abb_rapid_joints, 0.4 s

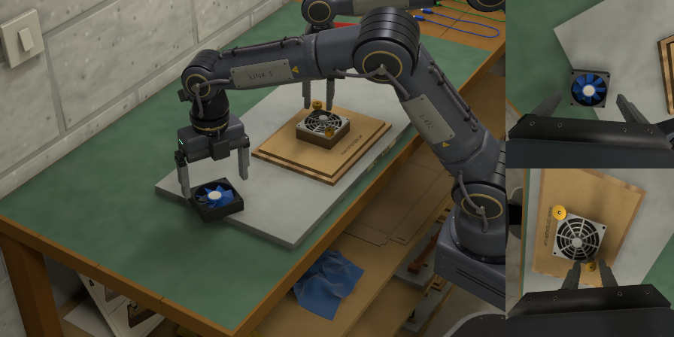R joints -53 61 -20 52 2 82 98, 480 164 81, 0 0 -100, 85 53 0, 34. L joints 21 23 -9 75 -15 73 -45, 453 485 74, 0 0 -100, -33 -94 0, 104. Torso joints 425. Base. Camera -466 1275 986, 58 -56 -59, -71 -70 -4
T_ROB_R: MoveAbsJ [-52.6,61.4,-20.1,51.6,2.3,81.9,97.7], vmax, fine, tool0;
T_ROB_R: g_MoveTo 34.3;
T_ROB_L: MoveAbsJ [21.1,22.9,-9.1,75.2,-14.7,72.6,-45.3], vmax, fine, tool0;
T_ROB_L: g_MoveTo 104.0;
Set_torso [424.6];
Set_base [0.0,0.0,0.0];

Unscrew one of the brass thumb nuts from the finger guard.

T_ROB_R: MoveAbsJ [-52.5,61.3,-19.8,51.6,2.0,81.7,96.3], vmax, fine, tool0;
T_ROB_R: g_MoveTo 0.3;
Set_base [0.1,0.0,0.0];
